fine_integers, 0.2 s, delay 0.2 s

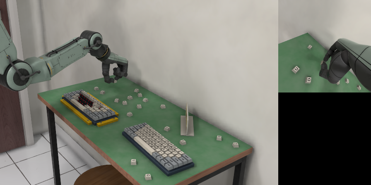R 504 442 45, 5 6 -100, 74 67 8, 2, tips 22 40 129, 24 69 131, 8 53 79, -14 50 71. Base. Camera 506 -1043 650, 6 91 -41, 100 -7 1
50444,44176,4468,12584,28473,1164,185,2223,3992,12866,2433,6851,13106,820,5324,7932,-1350,4965,7066,0,0,0

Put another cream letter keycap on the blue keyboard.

48700,41898,5353,16567,26210,1034,0,2253,4349,12715,2452,6604,12912,819,5278,7959,-1347,4952,7102,-11,0,-1
